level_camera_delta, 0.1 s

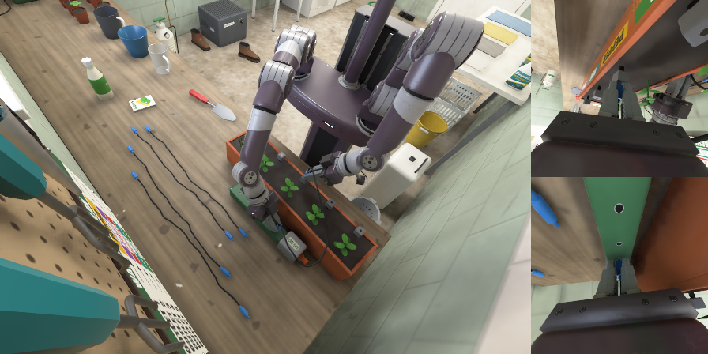R 110 755 293, 48 79 -37, 61 0 79, 12. L 218 654 434, -53 81 23, -42 -1 -91, 12. Base. Camera 1700, 9 84 54, 99 -10 0

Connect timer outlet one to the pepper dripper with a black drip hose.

R501514501501500500488 L500510502500500498488 B500500500
